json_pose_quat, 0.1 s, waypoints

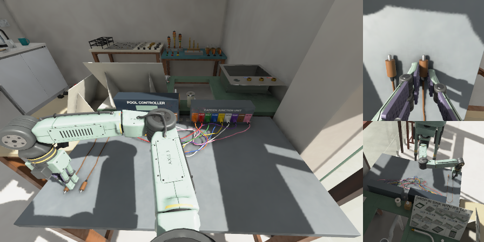R 487 424 18, -3 0 -100, -7 100 0, 13. Base. Camera 241 2 516, 78 2 -63, 2 -100 0
{"arm": {"position": [0.487, 0.424, 0.018], "rotation": [0.016, 0.035, -0.999, 0.001], "gripper": 0.013}, "base": [0.000, 0.000, 0.000]}

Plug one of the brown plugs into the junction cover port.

{"arm": {"position": [0.486, 0.424, 0.027], "rotation": [0.016, 0.038, -0.999, 0.003], "gripper": 0.000}}
